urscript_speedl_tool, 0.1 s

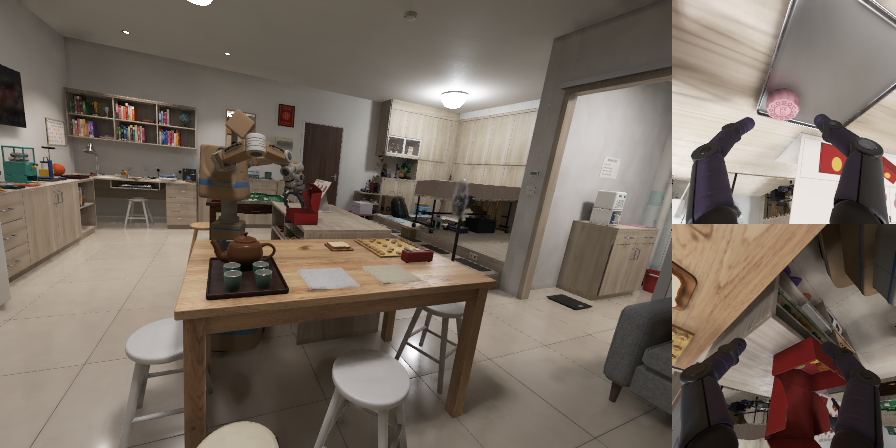R -218 244 1631, 17 90 39, -92 0 40, 89, tips 0 -53 146, 0 53 147. L -221 311 2262, 25 93 28, -73 0 68, 70, tips 0 44 146, 0 -43 146. Base. Camera 386, 2 19 98, 100 -9 0

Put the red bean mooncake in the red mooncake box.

speedl(in_tool([0.000, 0.000, 0.000, 0.00, 0.00, 0.00]), a=5) # right
rq_move(74) # right
set_thumb([0.000, 0.000, 0.000]) # right
set_index([0.000, 0.000, 0.000]) # right
speedl(in_tool([0.007, -0.013, 0.106, 0.00, 0.00, 0.00]), a=5) # left
rq_move(113) # left
set_thumb([0.000, 0.000, 0.000]) # left
set_index([0.000, 0.000, 0.000]) # left
set_base([0.000, 0.000, 0.00])
